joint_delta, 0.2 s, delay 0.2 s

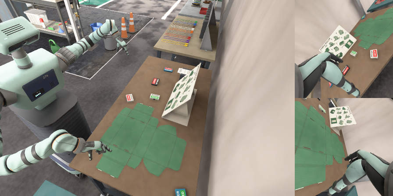R joints 67 49 -43 95 78 -70 18, 621 -125 969, 29 -5 -95, 63 76 15, 60, tips 13 -11 103, 13 88 104, 5 36 62. L joints -33 73 75 113 128 -107 36, 299 540 1097, 0 0 -100, -100 0 0, 60, tips 13 11 103, 13 -88 104, 5 -36 62. Torso joints 218. Base. Camera 942 -302 1695, -31 62 -72, 88 48 4

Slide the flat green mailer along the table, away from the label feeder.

R472482498454478548442485t500510498i500488493m500500500 L628508421529501441568485t500490498i500512493m500500500 B500500500
